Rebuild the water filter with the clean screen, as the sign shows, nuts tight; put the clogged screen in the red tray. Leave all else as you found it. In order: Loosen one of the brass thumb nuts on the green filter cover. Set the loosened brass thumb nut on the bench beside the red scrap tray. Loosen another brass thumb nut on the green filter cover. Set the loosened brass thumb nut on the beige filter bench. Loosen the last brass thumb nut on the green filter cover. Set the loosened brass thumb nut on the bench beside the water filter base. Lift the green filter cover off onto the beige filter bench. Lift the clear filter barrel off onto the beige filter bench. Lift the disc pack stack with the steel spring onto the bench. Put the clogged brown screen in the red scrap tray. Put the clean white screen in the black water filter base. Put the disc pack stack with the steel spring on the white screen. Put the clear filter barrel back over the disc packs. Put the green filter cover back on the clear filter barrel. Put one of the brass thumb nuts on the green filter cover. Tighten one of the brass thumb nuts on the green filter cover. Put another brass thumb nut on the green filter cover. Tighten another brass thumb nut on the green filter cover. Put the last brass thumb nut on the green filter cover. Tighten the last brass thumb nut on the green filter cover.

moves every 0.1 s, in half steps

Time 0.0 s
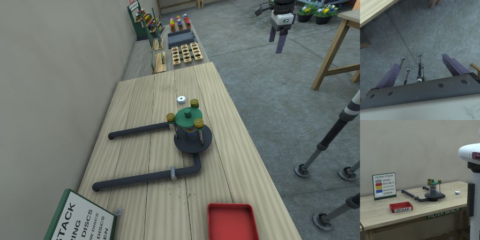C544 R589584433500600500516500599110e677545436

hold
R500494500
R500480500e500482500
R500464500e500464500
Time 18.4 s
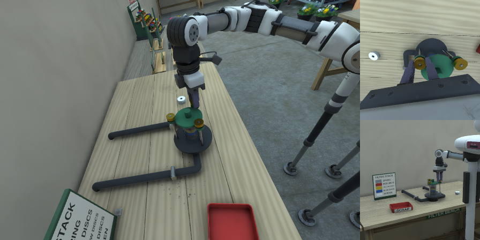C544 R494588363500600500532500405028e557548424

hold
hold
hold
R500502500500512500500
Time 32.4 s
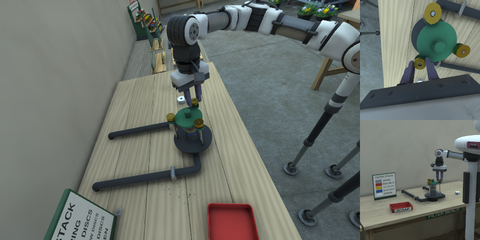C544 R494588363500600500418500443028e557547424

R500498500500392500500e504490500
R500498500500392500500e504488500
R500498500500392500500
R500498500500392500500e494516499
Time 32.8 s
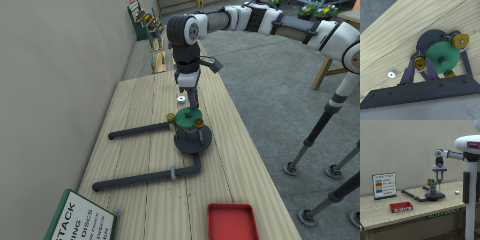C544 R494588363500600500484500401028e557547424

R500498500500404500500
R500498500500426502500
R500498500500452502500e498506500
hold
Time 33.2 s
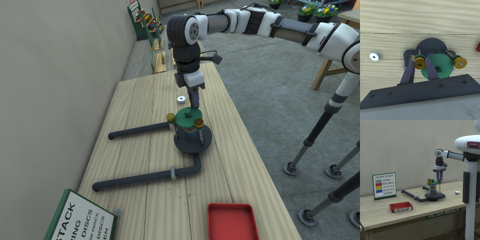C544 R494588363500600500532500405028e557550424

R500498500500496500500
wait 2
R500498500500500500510
R500498500500500500509
hold
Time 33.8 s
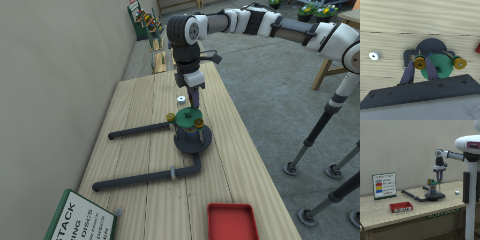C544 R494588363500600500532500405035e557550424

hold
R500502500500512500500
R500502500500532500500
R500500500500560500500e504488500
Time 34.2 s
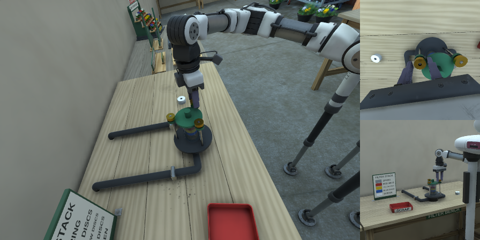C544 R494588363500600500521500402037e557550424

R500500500500588500500
R500500500500602500500e504480498
R500500500500606500500
R500500500500608500500e506478499
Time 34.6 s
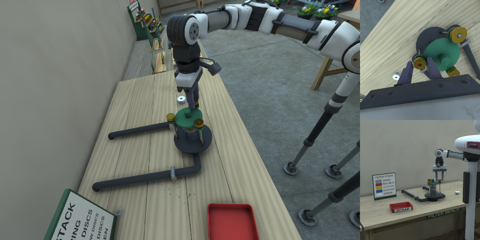C544 R494587363500600500452500412037e558546424

R500500500498608500500
R500500500498608500500e508476499
R500500500500608500500
R500500500500608500500e506476497
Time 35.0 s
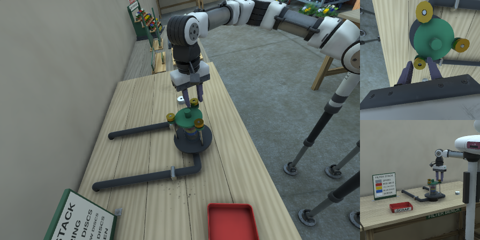C544 R494587363500600500404500473037e559541423

R500500500498608500500
R500500502498608500500e508474497
R502500500500608500500
R500498500500608500500e502492498
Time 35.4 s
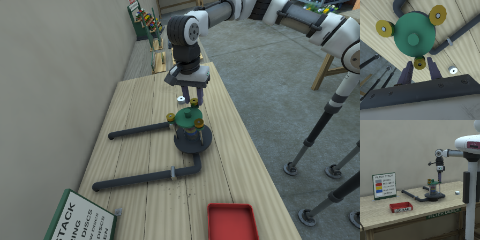C544 R494587363500600500414500551037e561536423

R500500500498608500500
R500502500498608500500
R500500500500608500500e496508500
R500498498500608500500
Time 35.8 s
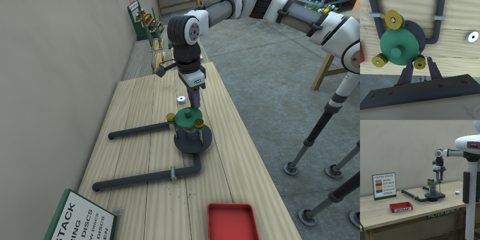C544 R494587363500600500477500597037e561536423

R500500500498608500500
R500500500498608500500e500504502
R500500500500608500500
R500502500500608500500e500500500
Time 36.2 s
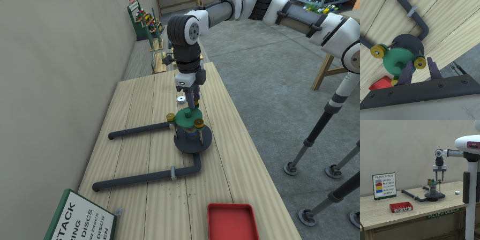C544 R494587363500600500555500584037e561536423

R500500500500608500500e500504502
R500500500498608500500
R500500500498608500500
R500500500500596500500e500506502
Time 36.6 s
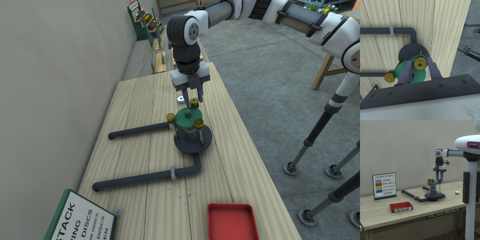C544 R494588363500600500598500518037e561536423

R500500500500574500500
R500500500500548500463
hold
R500500500500504500500
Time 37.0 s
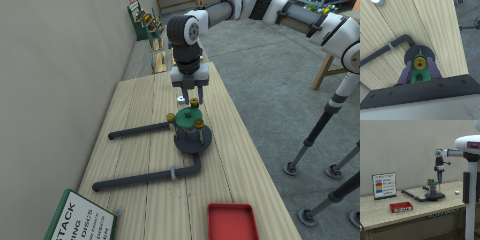C544 R494587363500600500598500480037e561536423

hold
hold
hold
R500500500500488500500
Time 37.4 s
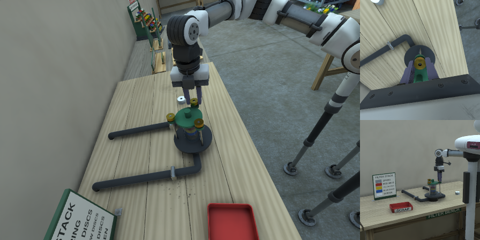C544 R494587363500600500598500480028e561536423

R500500500500468500500
R500500500500440500500
R500500500500414500500e496518504
R500500500500400500500
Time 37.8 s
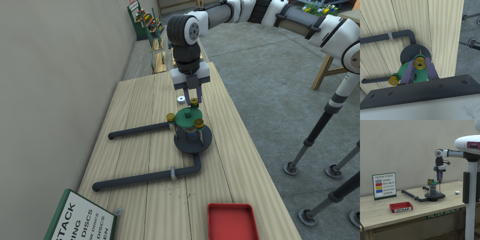C544 R494587363500600500598500522028e560539423

R500500500500394500500e494520503
R500500500500394500500
R500500500502394500500e494520501
R500500500502394500500
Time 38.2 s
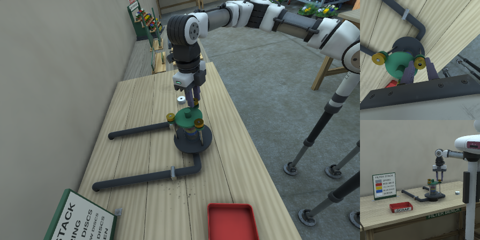C544 R494587363500600500553500585028e558544424

R500500500500394500500e494518499
R500500500500394500500
R500500500502394500500e496510500
R500500500502394500500e502486498
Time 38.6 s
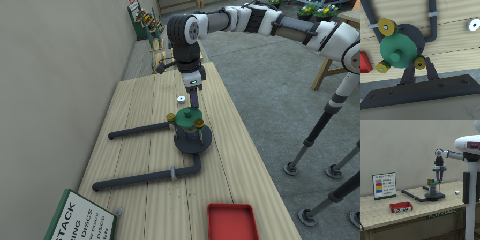C544 R494587363500600500478500597028e557548424

R500500500502392500500e506484501
R500500500502392500500
R500500500502394502500e496512500
R500500500502394502500e504488500
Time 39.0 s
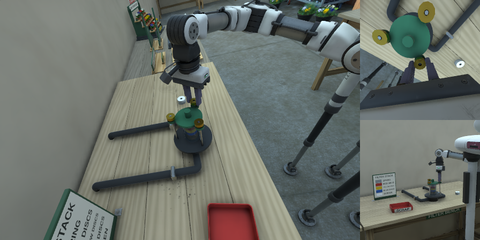C544 R494587363500600500415500552028e557548424

R500500500502394500500e504488500
R500500500502394500500e500500500
R500500500500394502500
R500500500500394502500e502494500
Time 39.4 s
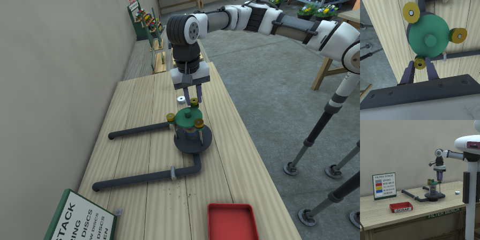C544 R494587363500600500403500476028e557548424

R500500500502394500500e506484501
R500500500502394502500
R500500500500392500500e496518502
R500500500500392500500e502494500
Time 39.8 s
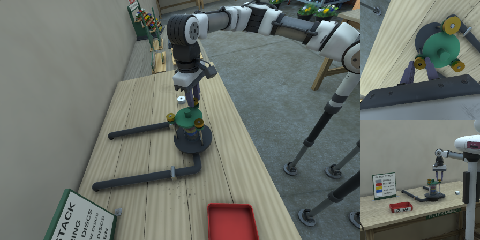C544 R494587363500600500449500414028e557548424

R500498500500394500500e506482501
R500498500500406500500
R500498500500428500500e498508500
R500498500500454500500
